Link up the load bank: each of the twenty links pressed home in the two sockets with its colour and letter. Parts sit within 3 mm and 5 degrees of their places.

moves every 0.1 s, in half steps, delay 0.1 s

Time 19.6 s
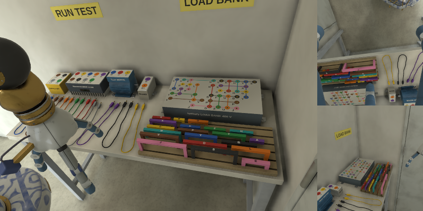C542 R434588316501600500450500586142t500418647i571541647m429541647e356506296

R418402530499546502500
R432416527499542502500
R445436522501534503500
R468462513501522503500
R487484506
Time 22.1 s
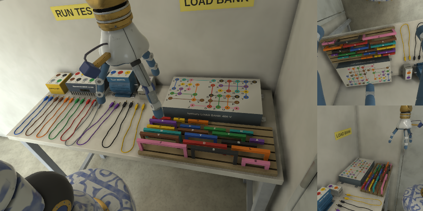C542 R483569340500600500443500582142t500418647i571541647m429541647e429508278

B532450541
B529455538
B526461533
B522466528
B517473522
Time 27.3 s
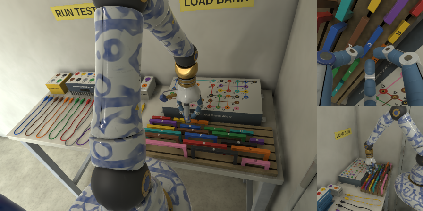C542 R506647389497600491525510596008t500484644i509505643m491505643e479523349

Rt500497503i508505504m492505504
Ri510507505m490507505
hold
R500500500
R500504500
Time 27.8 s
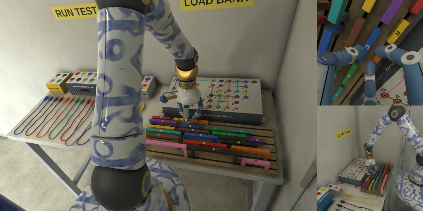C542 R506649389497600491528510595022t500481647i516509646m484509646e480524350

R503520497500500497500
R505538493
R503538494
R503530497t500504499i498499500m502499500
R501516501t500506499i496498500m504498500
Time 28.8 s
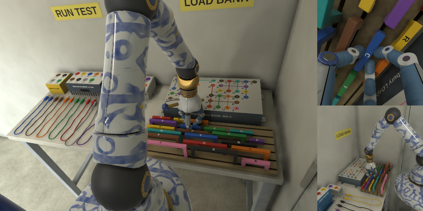C542 R507658389498600491528509595016t500481647i511507647m486507646e482528355

Ri495497499
Ri494496499
Ri494496499
R501498501t500508497i490493494m509496496
R501494501499500499500t500524487i473483476m527486481
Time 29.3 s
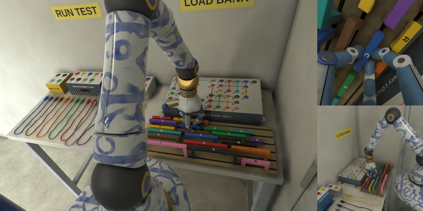C542 R507657389498600491528509595012t500481647i507506648m487507646e482528355

R500486500t500536475i462476455m539478462
R500476500t500538470i462475450m537478458
R500468500t500538471i462475451m536478459
R500454506500498500500
R498444515500492500500t500536473
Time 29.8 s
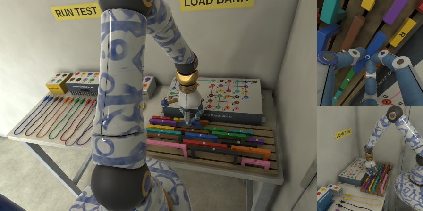C542 R507650389499600491528509596004t500485645i502506645m493506643e479525351

R494444535501470501500
R489450559501450501500
R485462579501440501500
R482474587501436501500
R481484593501436501500
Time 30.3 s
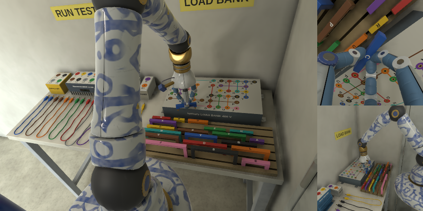C542 R503639406502600491485509598004t500485645i502506645m493506643e478525352

R481490595504436502500
R480494597504438502500
R481498595504438502500
R483502591504438502500
R485504587504436502500
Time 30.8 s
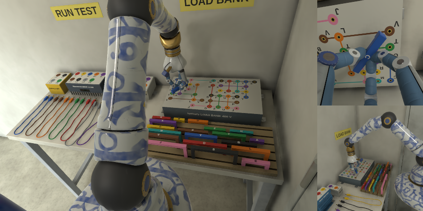C542 R498637431504600495433507574004t500485645i502506645m493506643e481537364

R486506580504436502500
R487510569504440502500
R492514551504448502500
R496514531503460500500
R497508514503478500500
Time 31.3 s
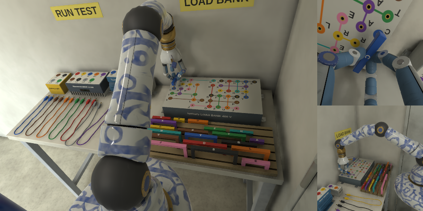C542 R496640447505600498405505532004t500485645i502506645m493506643e483549372

R498502504
hold
hold
R500500500501500501500
R499502501500494506500
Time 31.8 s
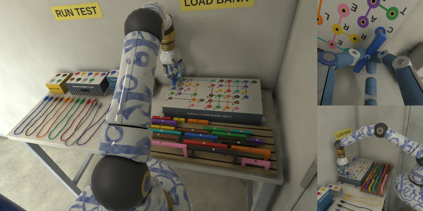C542 R495641448505600500404505528004t500485645i502506645m493506643e483549372

R496506501498488510500
R496508501497490508500
R499508501
R499506501
R500508500
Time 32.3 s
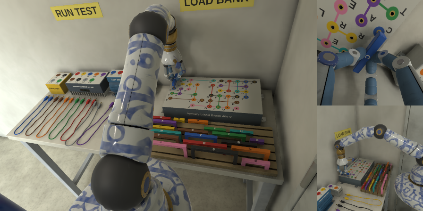C542 R494643448500600498403500523004t500485645i502506645m493506643e485552373

R501510499
R501512499
R501512499
R500514500
R500518500
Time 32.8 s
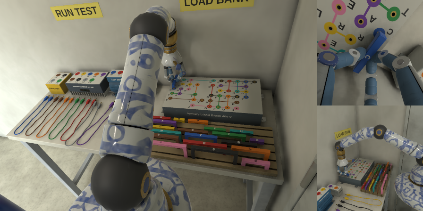C542 R494645448500600498403500523004t500485645i503506645m494506643e485553374

R501518499
R501520499i463474452m535477460
R503524500
R501528499
R500530500m535477460
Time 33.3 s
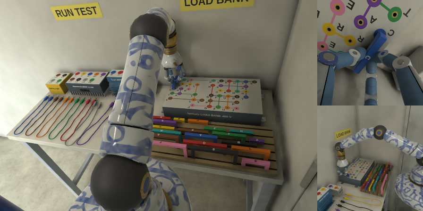C542 R494647448500600499403500523004t500485644i502506645m494506643e485554374

R501500501500500500500
R501500501
hold
hold
hold
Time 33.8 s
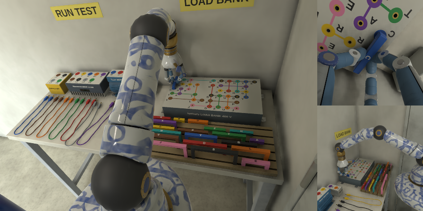C542 R495647448500600498403500523004t500485644i502506645m493506643e485554374

hold
Rt500534476i464475455m534478462
Rt500518490i479485482m520487485
R500500500t500499500i499500500m501500500
Ri501500500m499500500
R500500500t500499500i501500500m499501500
Rt500499499i501500499m499500499
Rt500498499i502501499m498501499
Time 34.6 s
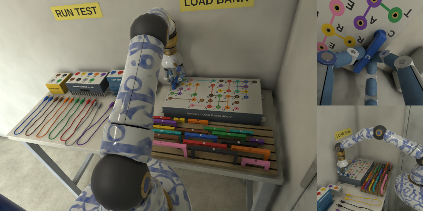C542 R494646448500600498403500523010t500482645i505508646m491508644e485553374

R503494500t500497500i503501499m498501500
R501486499t500497500
R505474490500508500500t500499500
R507466478501520501500t500498502i510500501m494500503
R516468455504540502500t500500502i509500502
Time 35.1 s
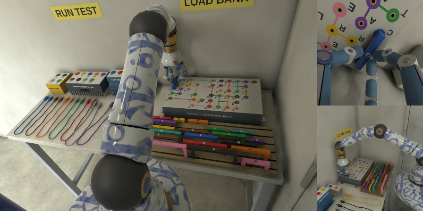C542 R495642446500600499404500529016t500479645i509509645m488509644e485549371

R523476436506558503500t500501502
R528484421506566503500t500500501i500499500m501499500
R532492414506566503500t500505498i492495496m508496496
R534498410506566503500t500502500i501500500m499501500
R534500407506566503500
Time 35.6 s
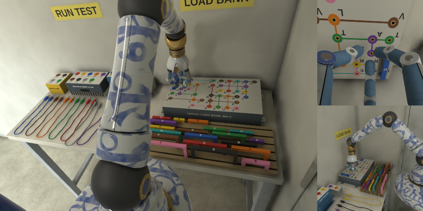C542 R503638426499600507436494577014t500482646i511507644m488507644e486530356

R534504407506568503500t500499501
R533508408506568503500
R531514415506566503500
R528518421506566503500
R526526430504566504500
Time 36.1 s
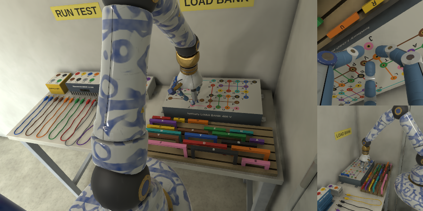C542 R512641403502599514493486599022t500481647i516509646m484510646e484520343

R521532443504564504500
R513534464503546503500
R505532485501524499500
R502522496500510500500
R500508500500502500500
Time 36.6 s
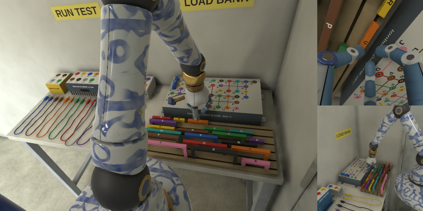C542 R515648394506599515528484594022t500481647i516509646m483510646e485521344

hold
hold
R499520499
R499538499
R500540500
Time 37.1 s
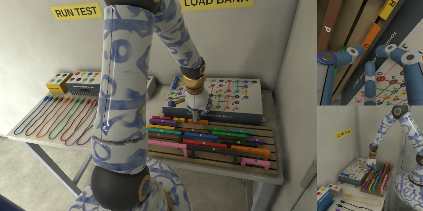C542 R515652394506599515528484595022t500481647i516509646m483510646e486523346

R500530500t500503500i498499500m502499500
R500516497t500505500i496498500m504498500
R499508496t500505500
Rt500499500i496497500m499500500
Ri495496500
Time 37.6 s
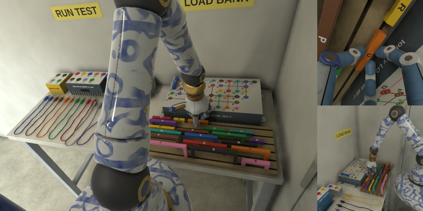C542 R515657393506599515528483595017t500484647i514509647m485509647e488525348

hold
Rt500502499i499498499m501499500
Rt500518492i482488487m520489489
Rt500532480i466479468m535480471
Rt500539470i459475452m540476456
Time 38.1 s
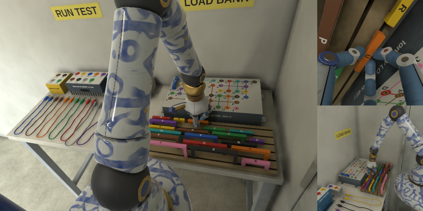C542 R515657393506599515528484595006t500484646i505506644m494506643e488525348

R501498501t500538469i465476457m532478463
R501492501t500538470i466475459m534477462
R501484501t500537471i465476457
R500476500
R500468500499500499500
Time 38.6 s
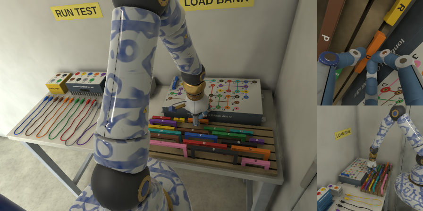C542 R515654393506599515528484595005t500486645i504507643m495507642e487523347

R501454499499498499500
R506442500500490500500
R518442505499470499500
R533450513496450498500
R543464518496440498500
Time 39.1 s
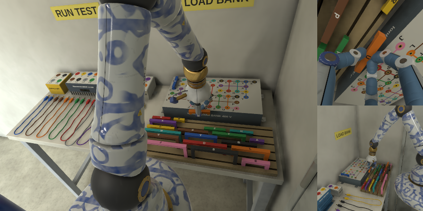C542 R518641394504599514507485599005t500486645i504507643m495507642e486518339

R549474521496436498500
R550484522496436498500
R551490524496436498500
R551494524497436497500
R551498524497438497500
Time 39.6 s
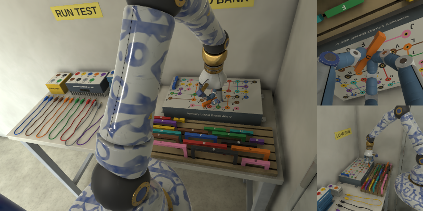C542 R531637400498599510451490587005t500486645i504507643m495507642e497523340

R551502524497438497500
R548506524497438497500e537534520
R543508520497438497500
R536510519497438497500
R528512513497446497500
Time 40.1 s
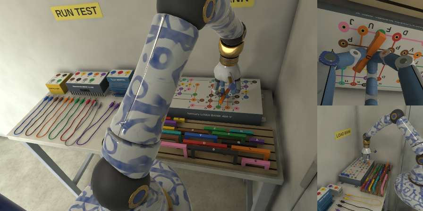C542 R543639405495600504411494546005t500486645i504507643m495507642e508532345

R518512508499460499500
R507508505499478499500
hold
hold
hold
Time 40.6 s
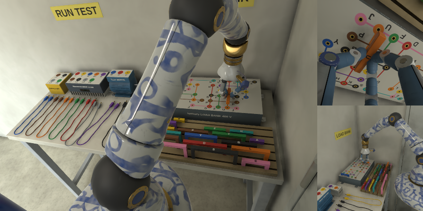C542 R545641406495600502404495528005t500486645i504507643m495507642e510536346

hold
R499504499499498496500
R496508498499496493500
R496510498499498493500
R497510500
R499512501
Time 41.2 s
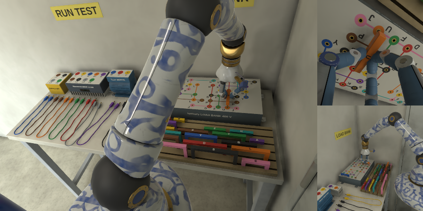C542 R545642406499600501404499527005t500486645i504507643m495507642e509535347

R500512500
R500512500
R500514500
R500516500t500536472i465475457
R499514499
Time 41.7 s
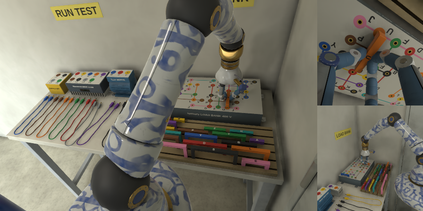C542 R545645406500600501404499527005t500486645i504507643m495507642e509536348

R500518500
R500522500
R500524500
R499526499
R499526499
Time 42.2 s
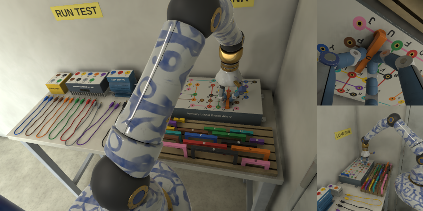C542 R545646406500600501404500527005t500486645i504507643m495508642e510537348

R500530500
R500500500499500501500
hold
R499502501
hold
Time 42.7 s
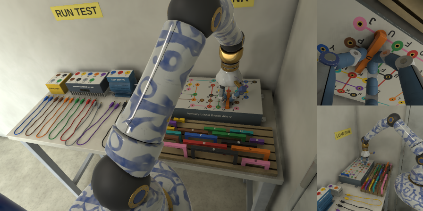C542 R545646406500600501404500527005t500487644i504508644m495508642e510537348

hold
hold
R497500500t500520489i479484482m520486484
R497498500t500501500i499500500m501500500
Rt500499500i501500500m500501500
Rt500499499i501501500m499501500
